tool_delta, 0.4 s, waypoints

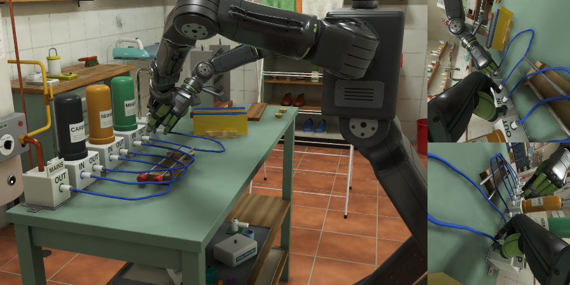R -155 425 1526, -49 86 17, -31 0 -95, 1, tips 15 35 125, 16 58 126, 6 43 74, -10 40 66, -21 39 59. L -176 363 1347, -49 86 16, -31 0 -95, 19, tips 15 -23 124, 15 -71 125, 7 -44 74, -10 -41 66, -22 -39 60. Base. Camera 474, 0 29 96, 100 1 0

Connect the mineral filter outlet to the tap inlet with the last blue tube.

R496501503500500500499t500500500i501492499m499500500r500500500l500500500 L500501500501500501499t500500500i500500500m500500500r500500500l501501499 B500501500
